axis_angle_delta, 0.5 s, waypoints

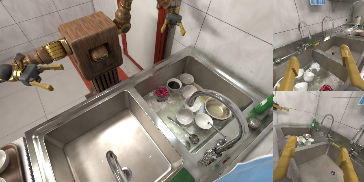R 388 -299 502, 62 78 -7, 78 -63 -2, 100. L 431 329 499, 73 -67 -10, -66 -74 13, 100. Camera 922 -236 946, -50 31 -81, 57 82 -3

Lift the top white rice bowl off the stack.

right position: 0.0 0.0 0.0; rotation: -0.47 -0.06 0.88 0.1
left position: 12.5 0.4 -14.6; rotation: 0.43 0.62 0.66 18.3
